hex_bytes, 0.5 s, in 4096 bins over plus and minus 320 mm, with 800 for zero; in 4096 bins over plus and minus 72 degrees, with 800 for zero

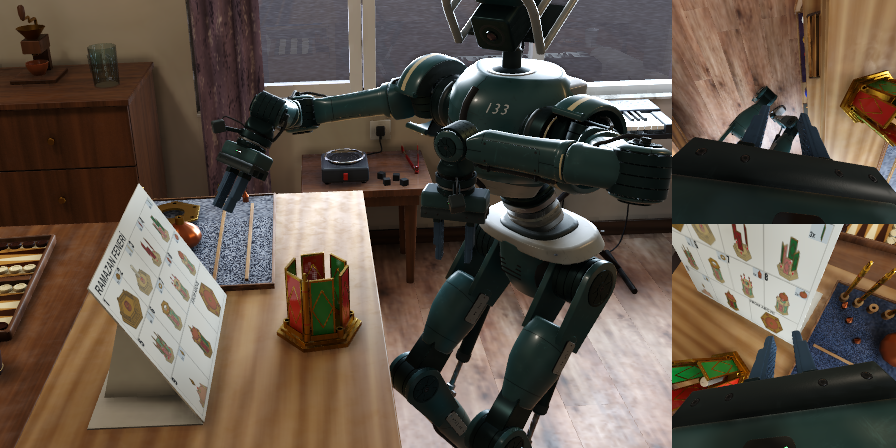R -244 668 1546, -45 80 -41, -68 0 73, 24. L 187 683 1331, 0 100 0, -94 0 33, 40. Base. Camera 880, -1 42 91, 100 3 0

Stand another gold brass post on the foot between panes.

900B4B8E569A8309C7C88800800800800800800A28800800800
